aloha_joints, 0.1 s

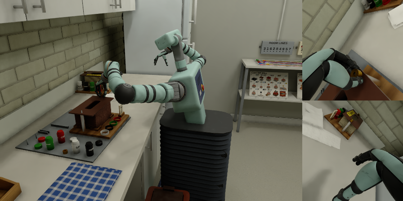R joints -30 83 88 133 137 -111 70, 326 -392 193, 0 0 -100, 100 0 0, 81, tips 13 -10 103, 18 89 104, 3 90 105. L joints 93 88 -55 122 107 -89 77, 518 236 142, -1 1 -100, -99 17 1, 14, tips 14 -26 104, 21 -53 106, 5 -52 105. Torso joints 146. Base. Camera -151 1392 640, 28 -88 -38, -95 -30 -1
[1.619, 1.531, -0.963, 2.129, 1.866, -1.551, 1.346, 0.17, 0.014, -0.026, 0.104, 0.021, -0.053, 0.106, 0.005, -0.052, 0.105, -0.524, 1.444, 1.532, 2.330, 2.391, -1.945, 1.216, 1.00, 0.013, -0.010, 0.103, 0.018, 0.089, 0.104, 0.003, 0.090, 0.105, 0.146, 0.000, 0.000, 0.000]

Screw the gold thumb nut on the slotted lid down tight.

[1.478, 1.555, -0.843, 2.004, 2.089, -1.341, 0.610, 0.00, 0.013, -0.041, 0.099, 0.019, -0.043, 0.103, 0.005, -0.046, 0.102, -0.524, 1.445, 1.532, 2.330, 2.390, -1.945, 1.217, 1.00, 0.013, -0.010, 0.103, 0.018, 0.089, 0.104, 0.003, 0.090, 0.105, 0.146, 0.000, 0.000, 0.000]
